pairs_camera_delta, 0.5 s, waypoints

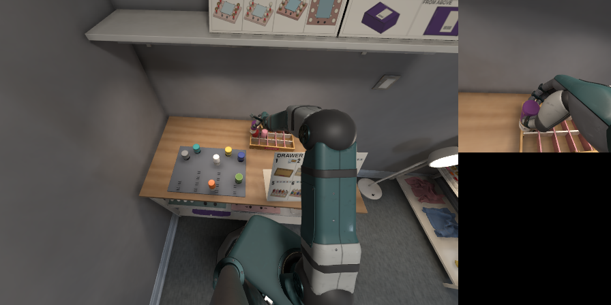R 153 -169 892, -42 25 87, 52 -73 45, 30, tips 15 23 124, 24 68 126, 6 69 126. Base. Head 35 58. Camera 850, 0 -53 -85

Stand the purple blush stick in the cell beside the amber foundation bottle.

position x=+116 y=-9 z=+8 rotation rx=+0.0 ry=+5.0 rz=+8.3 grip=-14 thumb thumb_x=+1 thumb_y=+13 thumb_z=-3 index index_x=-1 index_y=-8 index_z=-2 middle middle_x=+0 middle_y=-7 middle_z=-2 | base forward=+0 left=+0 turn_left=+0.0
